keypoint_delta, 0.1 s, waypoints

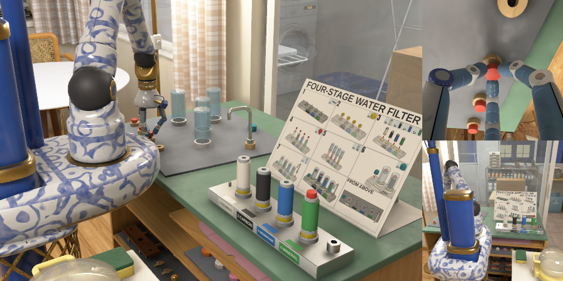R -212 611 1561, -1 100 -1, -98 -1 -20, 16, tips 0 -16 146, 14 8 146, -14 8 146. Base. Camera 659, 0 38 92, 100 1 0

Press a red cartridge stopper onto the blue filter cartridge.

R520461470486501496514501506t500509496i488493493m512493493 B500500500
